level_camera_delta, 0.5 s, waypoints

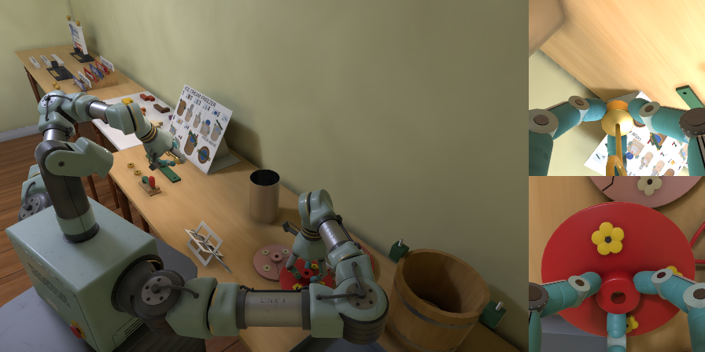R 137 772 665, -1 100 0, 97 1 25, 32, tips 0 -24 146, 21 12 146, -21 12 146. L -276 610 1000, 35 82 45, -78 53 -34, 23, tips 0 20 146, 16 -9 146, -17 -10 146. Base. Camera 869, 1 56 83, 100 -2 0

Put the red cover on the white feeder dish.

R552479548500540499485t500503498i496498498m504498498 L500500500500500500485t500495498i493503497m507503497 B500500500
